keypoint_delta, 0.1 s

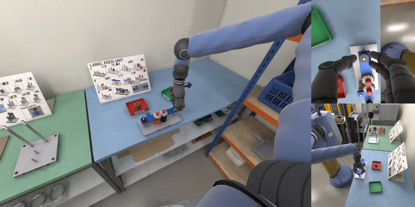R 124 566 565, 0 100 0, 27 0 -96, 34, tips 0 -29 177, 15 27 178, -15 27 178. Base. Camera 674, 0 70 72, 100 0 0

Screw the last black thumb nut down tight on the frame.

R499500500477499491523499506t500500500i500500500m500499500 B500500500
